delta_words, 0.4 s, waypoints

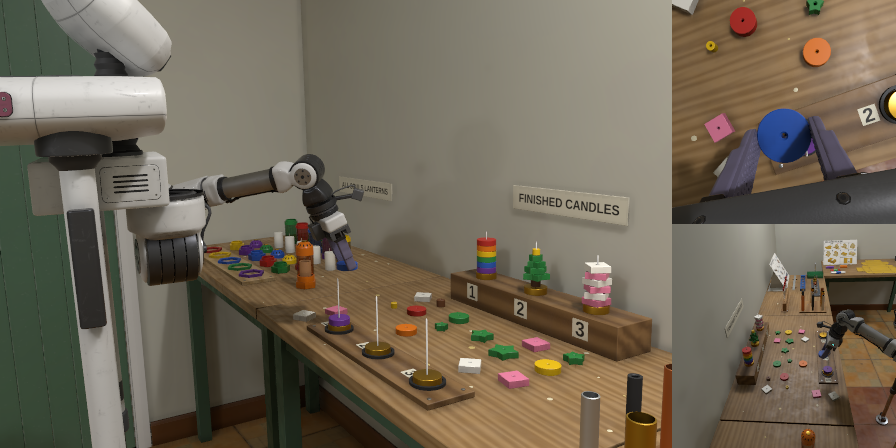R 11 319 1388, 35 93 13, 34 0 -94, 47. Base. Camera 483, -1 17 99, 100 3 0

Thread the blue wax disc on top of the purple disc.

R left 20 down 6 near 24 close 6 B500500500
